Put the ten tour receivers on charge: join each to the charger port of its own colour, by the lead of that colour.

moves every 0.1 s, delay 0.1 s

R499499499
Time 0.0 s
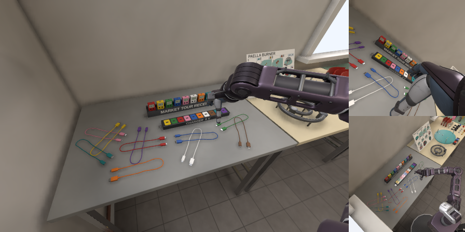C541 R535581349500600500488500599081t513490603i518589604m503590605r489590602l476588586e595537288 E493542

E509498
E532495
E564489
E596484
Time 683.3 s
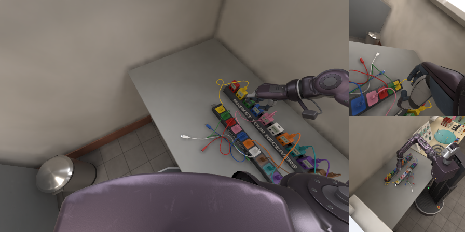C563 R572610318496600502413495549015t514520591i514559591m506536563r492534556l483533550e615550247 E500563

R497501498t500499500i500499500
R487510491500503500500r500500499
R475520482500507499500t500502499i500496499m500500498r500500498l500500499
R467527476500511499500t500500499i500499500m499500500r500500499l500500501
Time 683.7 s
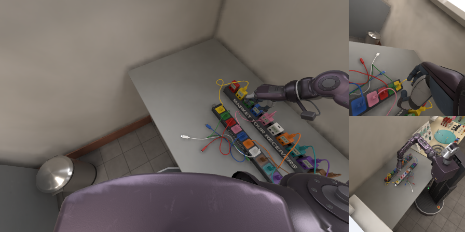C563 R571612316496600502413495550015t514520591i514558591m506536563r492534556l483533550e615550247 E500563

R464529474499513499500t500503499i500497499m500500499l500500499
R465528475499514500500t500500501i500502501m500500501r500500501l500500501
R466526477500514500500t500500501
R468525478500514500500
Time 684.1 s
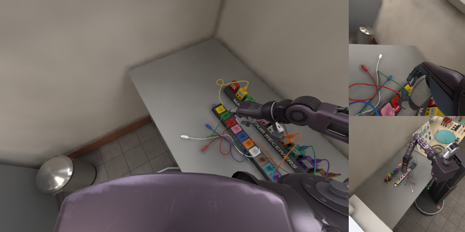C563 R558623307498600502423497563012t514522590i514556591m505536562r492534555l482533549e615551246 E500563

R466526477500515500500
R462531473500518499500
R459535472500519500500
R461537475501516500500e482560504
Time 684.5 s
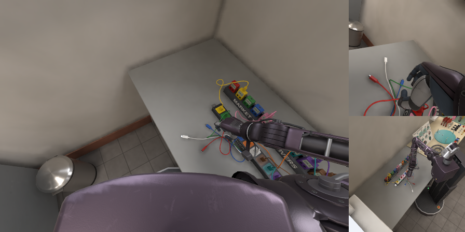C563 R542636295499600501440498580013t514521591i514558592m505536562r492534555l482533550e612568252 E500563

R470534481501510500500
R483529488
R493520495
R498510499
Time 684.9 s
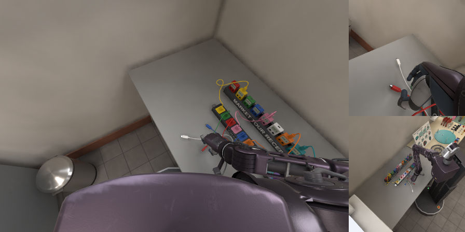C563 R532649289498600502450497587013t514521591i514558592m505536562r492534555l482533550e606583251 E500563

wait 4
R499500501
hold
R500500501
R500500501500501500500
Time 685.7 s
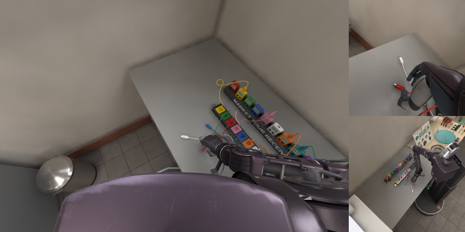C563 R532650288499600502450497586013t514521591i514558592m505536562r492534555l482533550e606583251 E500563

hold
hold
R498505501500487500500
R497509503500477500500
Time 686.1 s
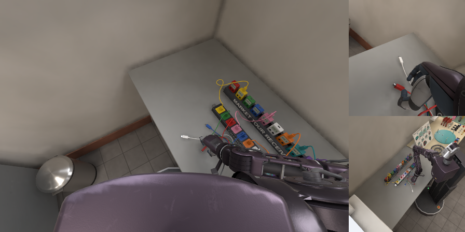C563 R532651289498600502449497586013t514521591i514558592m505536562r492534555l482533550e606583251 E500563

R498512503500481500500
R499512502500491500500
R499512500
R499510499
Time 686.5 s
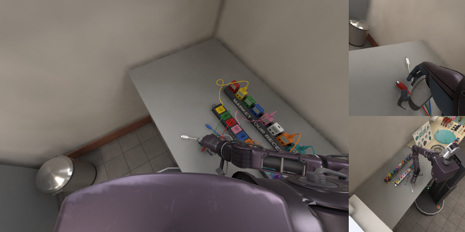C563 R532655289498600502432497573013t514521591i514558592m505536562r492534555l482533550e606582253 E500563

R499507500
R499504500
hold
hold
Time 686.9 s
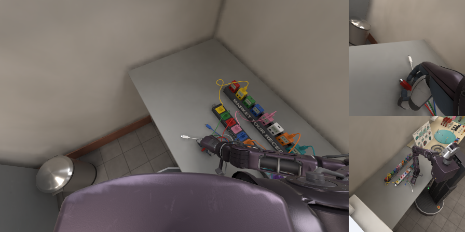C563 R532658289498600502432497573013t514521591i514558592m505536562r492534555l482533550e605583253 E500563

hold
R500501500
R500502500
hold
hold
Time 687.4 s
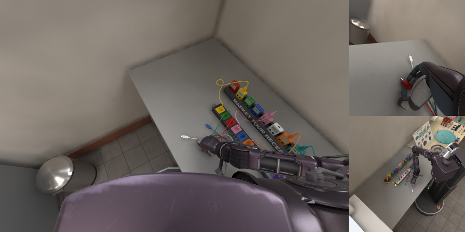C563 R532658289498600502432497573013t514521591i514558592m505536562r492534555l482533550e605584253 E500563

hold
R499501500
hold
R499501501
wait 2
R499501500
Ri499500500
Rt501505500i500495500
hold
Ri501495500
Ri500495500
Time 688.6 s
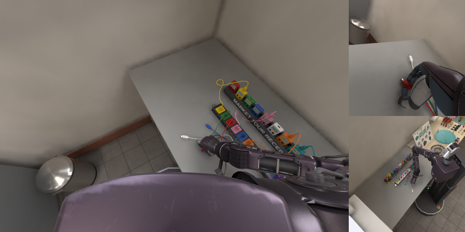C563 R532659289498600502432497573007t515525590i515554592m505536562r492534555l482533550e605584253 E500563

Ri501495500
Rt500497500i501495500
Ri501495500
Ri500496500
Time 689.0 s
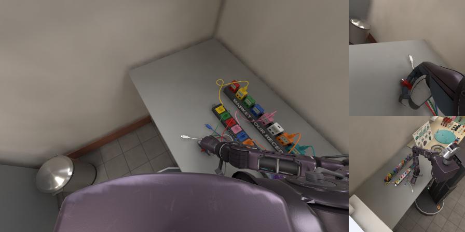C563 R532659289498600502432497573004t515526590i516549591m505536562r492534555l482533550e605584253 E500563

Ri500496500
Rt500500501i499500500
Rt500504499i500498499m500500499r500500499l500500499
Rt500506498i501496497m500500497r500500497l500500498
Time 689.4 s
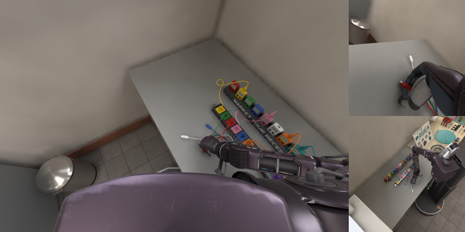C563 R532659289498600502432497573004t515524590i516544591m505536562r492534555l482533550e605584253 E500563

R499499500t500507498i501494497
R499495500i501494497m500500497l501500498
R499489500t500506498m500500497r500500498l501500498
R499483501t501506498i501493497r500500498
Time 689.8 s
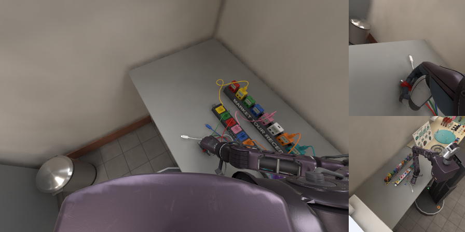C563 R532658289498600502432497573001t514527590i516544591m505537559r492534553l482533548e606583253 E500563

R499477501t501507498m500500497r500500498l500500498
R499472500r500500498l500500498
R500476500
R499487500i502493495m500500498r500500498l500500498
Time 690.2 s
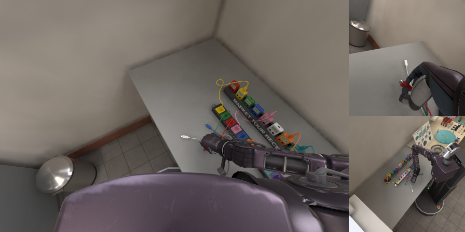C563 R532650289498600502432497573000t514527590i516544592m506537556r492533550l482533546e607579253 E500563

hold
hold
R499500500m500501498r499501499l500501499
R499499502
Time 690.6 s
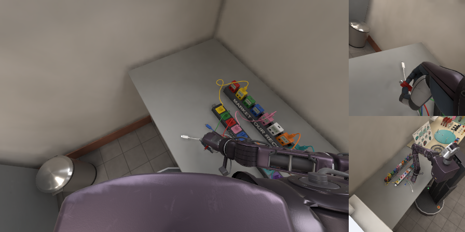C563 R532646289498600502432497573000t515527590i516544592m506537554r492534548l482533544e608578253 E500563

R496494512
R492490525500501500500
R489488536500507500500r500501499l500501499
R488489540500514500500e487513525
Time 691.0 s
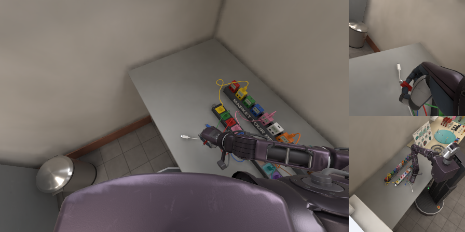C563 R530644296498600502433497574001t515527590i516544592m506538553r491534548l482534543e607578256 E500563

R488492538500523500500
R490496534500530499500
R491499529500534500500
R492502525500534500500
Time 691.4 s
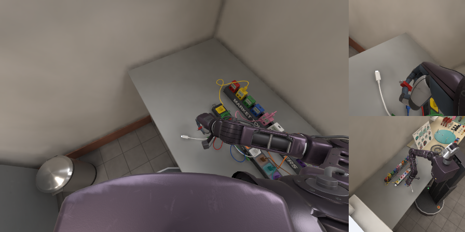C563 R526641310499600502461498592001t515527590i516544592m506538553r491535547l482535543e601585265 E500563

R494502517501525500500
R496502509501515499500
R497501505500508499500e493500512
R497501504500507500500e497488522
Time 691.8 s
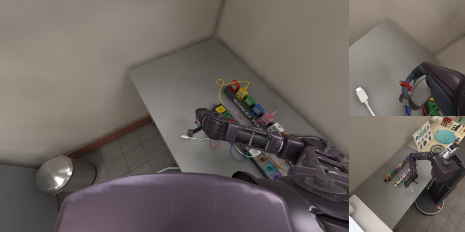C563 R524642316499600502491498600001t515527590i516544592m506538553r491535547l482535543e591595270 E500563

R494501504500507501500e497477534
R488501503499506502500e491463551
R495501504500506500500e486445562
R502501505500508498500e481443558
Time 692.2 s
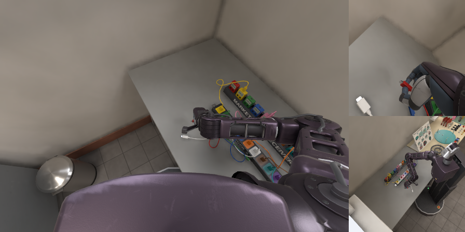C563 R521642318498600502499497600001t515527590i516544592m506538553r491535547l482535543e590588282 E500563

R505501506499508498500e477450546
R501501507498513499500e460451547
R498502514499522499500e439447551
R496503522500531499500e430456543
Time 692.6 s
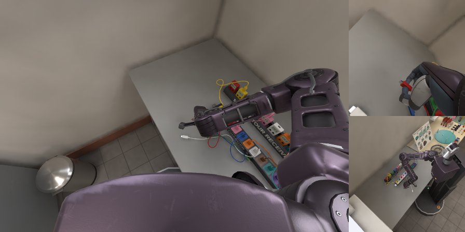C563 R522643320499600502514498599001t515527590i516544592m506538553r491535547l482535543e580567302 E500563

R493504525500535499500e441477526
R491505525500536499500e453492515
R490506525500535500500e462501509
R490511525500533500500e467510505
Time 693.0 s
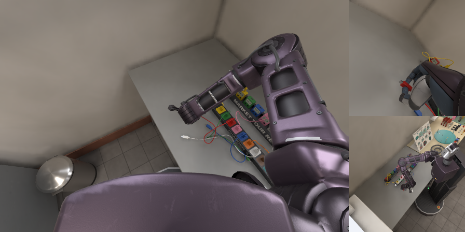C563 R521645331501600502557497582001t515527590i516544592m506538553r491535547l482535543e557556315 E500563

R490519525500530500500e473520501
R492524520500522500500e479526498
R495523511500511500500e486523497
R498518504e493516497
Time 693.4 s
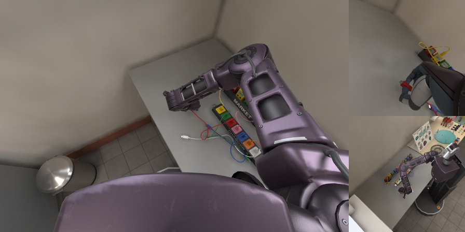C563 R518653340502600501583498556001t515527590i516544592m506538553r491535547l482535543e546562316 E500563

R499511500500500500500e496509498
R500505499
hold
R499500499
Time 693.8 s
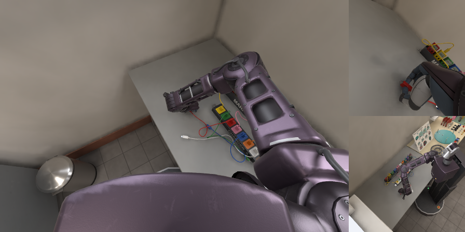C563 R518657340502600501583498555001t515527590i516544592m506538553r491535547l482535543e543567315 E500563

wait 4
R499499498
hold
hold
hold
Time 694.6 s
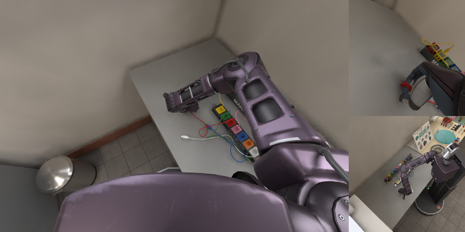C563 R518657340502600501583498556001t515527590i516544592m506538553r491535547l482535543e544567315 E500563

R500500499t501503499i501496497r500501500
Rt500501500i500499500r500501500
Rt500498500i500502500r500499500
R499500499t500496500i500504500r500499500
Rt499491499i498513499m500499502r500500501l500500501
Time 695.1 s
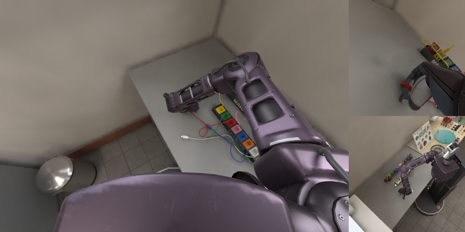C563 R518657340502600501583498556003t515526591i516545592m506538553r492535547l482535542e544567315 E500563

Rt499490500i498515499m500500505r500500503l500499503
Rt499496500i498510500m500500505r500501504l501498505
Rt500501500m500500505r500499505l500499503
Rm500500505l501498503
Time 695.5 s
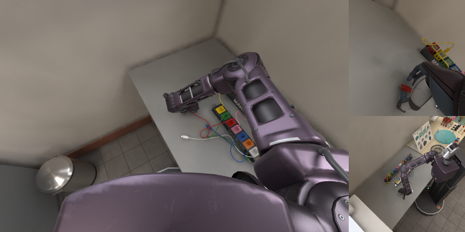C563 R518657340502600501583498556018t514518590i514559592m506537557r492535550l482534546e544567315 E500563

R497499498m500499504r500500503l501499502
R495499497r500500502l501499502
R494499495r500500502
R493498495l500500501
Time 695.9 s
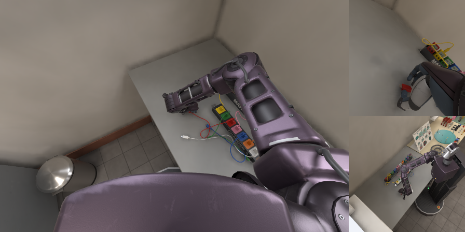C563 R517657339502600501583498556015t514520590i514559592m506536562r492534554l483532549e543567315 E500563

R493498495
R493498495
R494497495e494498501
R495494497e495494502
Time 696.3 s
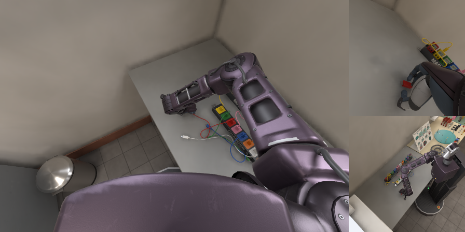C563 R514657337502600501583498556015t514520590i514559592m506536562r492534555l482532549e542567315 E500563

R497489499e497488503
R500483499e499482504
R502476501e501475505
R503478501
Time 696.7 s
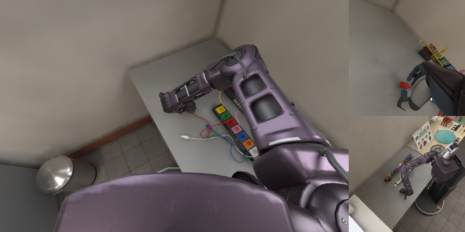C563 R514650337502600502583498556015t514520590i514559592m506536562r492534555l482532549e541560316 E500563

R501486501
R500495500
hold
hold
R499500500500489500500t500501500i500498499
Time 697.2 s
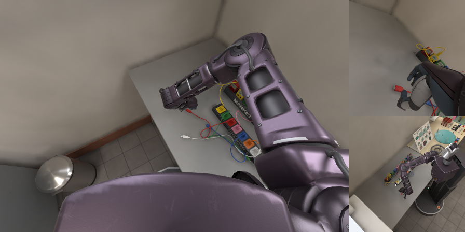C563 R514646338502600501583498556015t514520590i514559592m506536562r492534555l482532549e542557317 E500563

R500500500500477500500t501504499i501495498m500500499r500500499l500501499
R500500500500467500500t500501500i500498499m499500500r500500501l500501500e517496499
R500500500500462500500i500501501l500500501e530502496
R500500500500459500500t500499501m500500501e537504494
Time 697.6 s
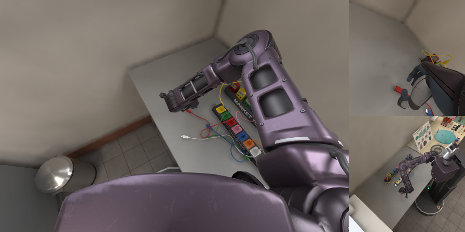C563 R515647338501600502566498575011t514522590i515556590m505536561r492534555l482533549e545555317 E500563

R500500501501459500500e542507491
R500500500500458500500e546510487
R500500500500459500500e549514482
R500500501500458501500e547513479
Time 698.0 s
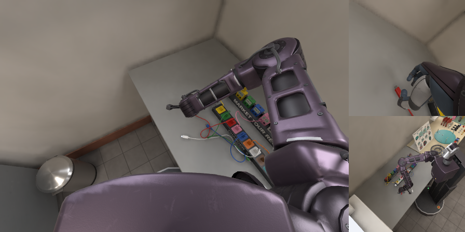C563 R514647339501600502515498599013t514521591i514558592m505536562r492534556l482533550e561558313 E500563

R500500501501458501500e541510479
R499500502501458501500
R499500501500459501500
R498499502500459500500
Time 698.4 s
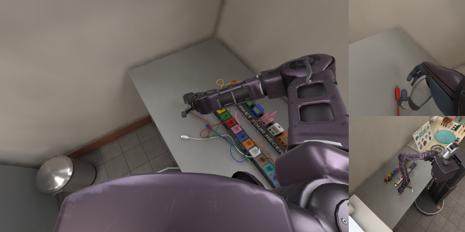C563 R514647339499600502459497591013t514521591i514558592m505536562r492534556l482533550e575561307 E500563

R499500501500458500500
R499500501500458500500
R499500500499459500500
R498499500499459500500
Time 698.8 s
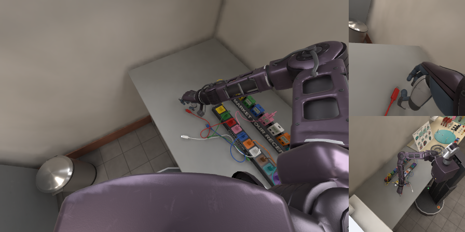C563 R514648340498600502416497554013t514521591i514558592m505536562r492534556l482533550e574554308 E500563

R497499500500458501500e480501509
R497499499500459501500e486511505
R498500498499459500500e488520503
R499501498499459499500e486525502
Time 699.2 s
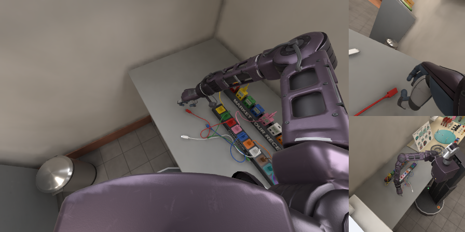C563 R514648340497600500400497493013t514521591i514558592m505536562r492534556l482533550e566556312 E500563

R499501499500458499500e483528501
R499501499500458499500
R499501498500459499500
R498501498500465500500
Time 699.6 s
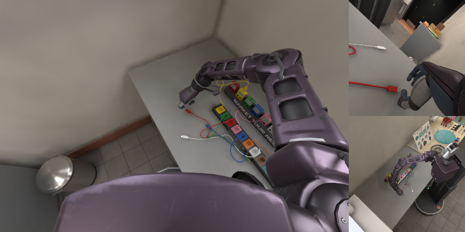C563 R514648340498600499416497446013t514521591i514558592m505536562r492534556l482533550e560564313 E500563

R498500498500472500500
R499500498499484500500
hold
hold
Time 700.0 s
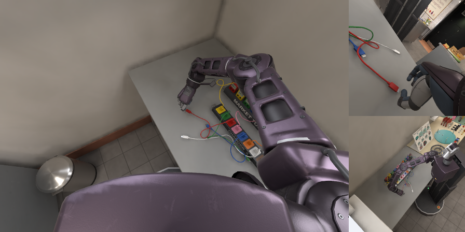C563 R514648340498600498443497418013t514521591i514558592m505536562r492534556l482533550e549568314 E500563

hold
R504508495
R508516492501502499500
R507518493
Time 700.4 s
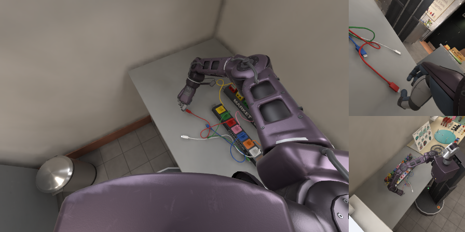C563 R514649340498600497443497418013t514521591i514558592m505536562r492534556l482533550e549568314 E500563

R503514496
R500511498500500500500
R499509499
R499507500
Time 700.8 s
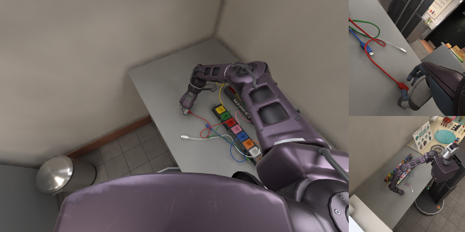C563 R516656338499600498442498418013t514521591i514558592m505536562r492534556l482533550e549572312 E500563

hold
R499501499
R499500499
hold
hold
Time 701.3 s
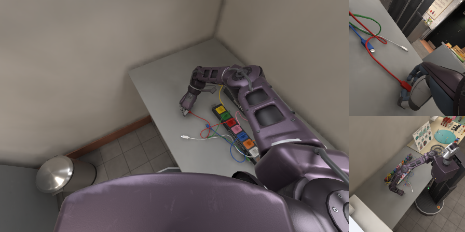C563 R516658338499600498442497418013t514521591i514558592m505536562r492534556l482533550e548575312 E500563

hold
R499500499
R499501499
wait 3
R499501499
hold
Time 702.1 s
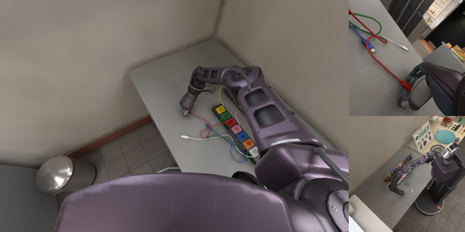C563 R516658338499600498442497418013t514521591i514558592m505536562r492534556l482533550e548575312 E500563

R499501499
hold
hold
Rt500505500i500495500
hold
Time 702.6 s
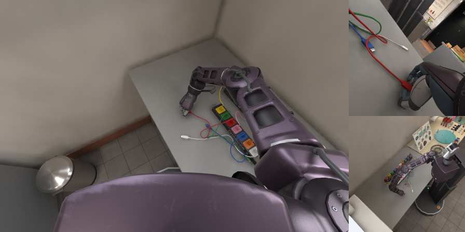C563 R516659338499600498442497418013t514521590i514558592m505536562r492534556l482533550e547575312 E500563

Ri500495500
Ri500495500
Ri500495500
Rt500497500i501495500
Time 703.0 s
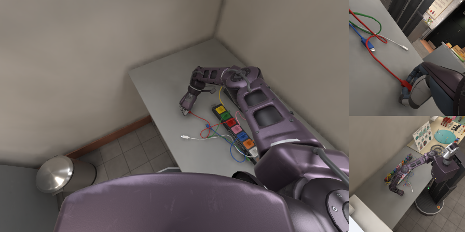C563 R516659338499600498442497418005t514526590i515550591m505536562r492534556l482533550e547575312 E500563

Rt500496500i500498500
Rt500501499i500499499r500500499
Rt501505498i501497498m500500498r500500497l500500498
Rt501508498i501495497m500500497l501500498
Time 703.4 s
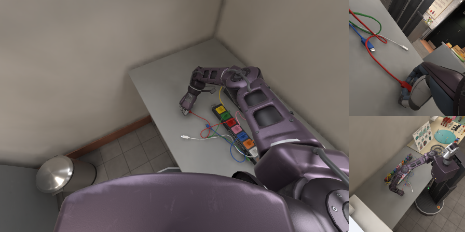C563 R516659338499600498442498418005t514525590i515549591m505536562r492534555l482533550e547575312 E500563

R499498499
R499494499i501494498m500500497r500500498l501501498
R499488500m500500497r500500498
R499483500t500506498i501493497r500500498l500500498
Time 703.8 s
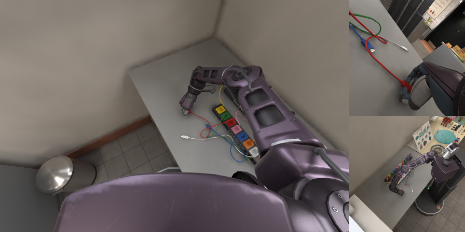C563 R516658338499600498442497418003t515527590i516548591m505536559r492534552l483533547e548575312 E500563

R499477499t500507498m500500497r500500498l500500498
R499472498
R499475499m500500497r500500498l500500498
R499486499
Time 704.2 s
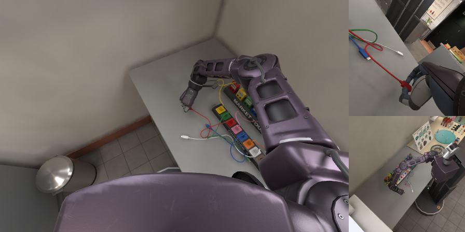C563 R516648338499600498442498418003t514527590i515548592m506536555r492534550l482533545e552567313 E500563

Rm500501498r500500498l500501498
hold
hold
Rr499501499l500501499 B504502500
B514507500
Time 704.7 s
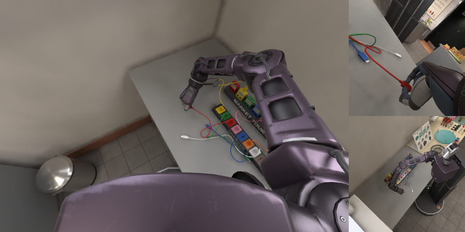C563 R516646338499600498442497418003t514527590i515548592m506537553r492534548l482534543e554564314 E500563

B524512500
B526513500
Rr500501499 B517508500
hold
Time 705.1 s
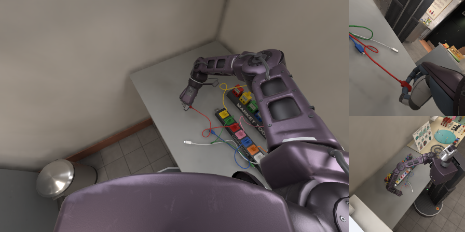C563 R516647338499600498442497418003t514527590i515548592m506537553r491535547l482535543e554564314 E500563

hold
hold
hold
hold
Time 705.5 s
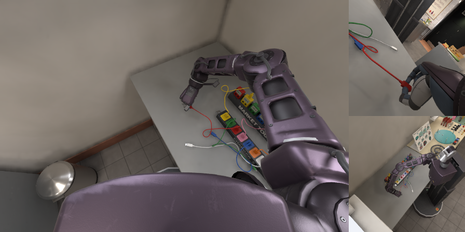C563 R516646338498600498442498418003t514527590i515548592m506537553r491536547l482535542e554564315 E500563

hold
hold
hold
R503486498t501507497i502492496r500501500
